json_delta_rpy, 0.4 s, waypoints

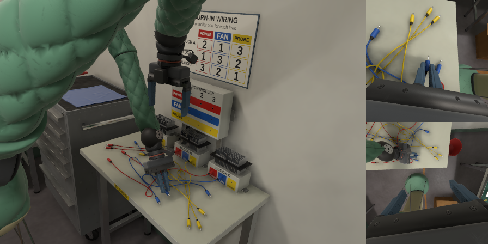R 530 -233 1220, 0 0 -100, 20 -98 0, 110. L 609 -147 839, -8 -55 -83, -99 15 0, 11. Base. Camera 69 -782 1476, 64 66 -39, 74 -67 6

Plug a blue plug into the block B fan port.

{"right": {"position": {"x": 0.1, "y": 0.7, "z": 0.1}}, "left": {"position": {"x": 49.8, "y": 39.4, "z": 24.5}, "rotation": {"roll": 0.1, "pitch": 0.1, "yaw": 28.4}, "grip": 0.00}, "base": {"forward": -0.1, "left": 0.0, "turn_left": 0.0}}
